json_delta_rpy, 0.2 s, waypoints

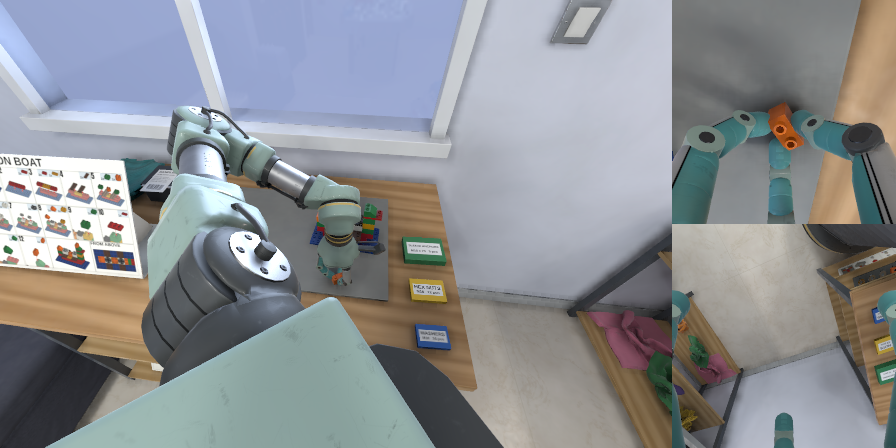R 426 -153 382, 0 0 -100, 0 100 0, 142, tips 0 -82 147, 71 41 147, -71 41 147. L 263 394 29, 0 1 -100, -8 -100 -1, 16, tips 0 14 148, 13 -11 148, -12 -11 148. Base. Head 59 46. Camera 66 71 611, 35 60 -72, 86 -51 0

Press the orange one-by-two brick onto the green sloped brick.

{"right": {"position": {"x": 0.1, "y": -0.1, "z": 0.0}, "rotation": {"roll": 0.1, "pitch": -0.1, "yaw": 0.0}, "index": {"index_x": -0.1, "index_y": 0.0, "index_z": 0.0}}, "left": {"position": {"x": -1.0, "y": 0.0, "z": 9.2}, "grip": 0.01, "thumb": {"thumb_x": 0.0, "thumb_y": -18.9, "thumb_z": -11.8}, "index": {"index_x": -8.8, "index_y": 18.8, "index_z": -8.0}, "middle": {"middle_x": 7.0, "middle_y": 17.9, "middle_z": -6.9}}, "base": {"forward": 0.0, "left": 0.1, "turn_left": 0.0}, "head": {"pan": -0.2, "tilt": 0.0}}
